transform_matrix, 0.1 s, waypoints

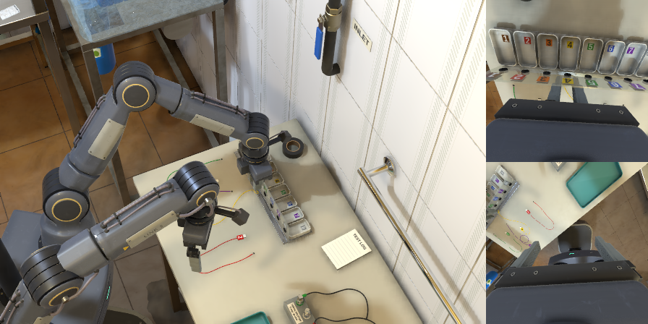R 440 69 302, 0 0 -100, 0 -100 0, 110. L 490 410 44, 0 0 -100, 57 -82 0, 20. Camera 690 -678 1711, -12 56 -82, 98 19 -1
right matrix: 1.000 0.000 -0.002 0.440 0.000 -1.000 -0.002 0.069 -0.002 0.002 -1.000 0.302; gripper: 0.110
left matrix: 0.819 0.574 -0.001 0.490 0.574 -0.819 0.001 0.410 0.000 -0.001 -1.000 0.044; gripper: 0.020

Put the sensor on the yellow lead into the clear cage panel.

right matrix: 1.000 0.000 -0.001 0.440 0.000 -1.000 -0.001 0.069 -0.001 0.001 -1.000 0.302
left matrix: 0.630 0.777 -0.002 0.488 0.777 -0.630 -0.001 0.398 -0.002 -0.001 -1.000 0.044; gripper: 0.010
